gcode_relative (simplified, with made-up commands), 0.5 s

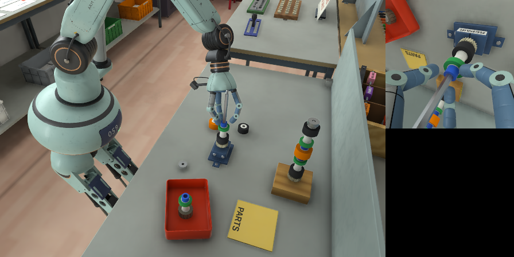R 474 21 149, 26 -41 -87, 51 83 -24, 35, tips 0 -26 146, 21 12 146, -22 13 147. Base. Camera 621 -718 745, -25 72 -65, 94 33 1

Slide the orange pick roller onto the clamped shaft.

G91 G1 X-16.6 Y26.5 Z9.4 A0.0 B0.0 C0.0 S35.0
M100 (index) 0.3 0.6 1.0
